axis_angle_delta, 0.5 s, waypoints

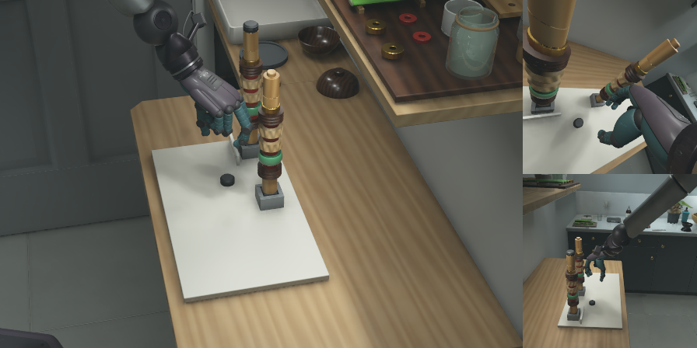R 557 165 146, 0 0 -100, 96 -27 0, 52, tips 15 13 124, 24 80 126, 7 80 125, -10 40 66, -22 39 59. Base. Camera 815 -1091 1061, -12 78 -62, 99 15 1

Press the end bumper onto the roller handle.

position: 0.1 2.3 -6.4; rotation: 0.02 0.00 1.00 24.1; gripper: 5.2; thumb: 0.0 0.0 0.0; index: 0.0 0.0 0.0; middle: 0.0 0.0 0.0; ring: 0.0 0.0 -0.1; little: 0.0 0.0 0.0
base: 0.0 0.0 0.0
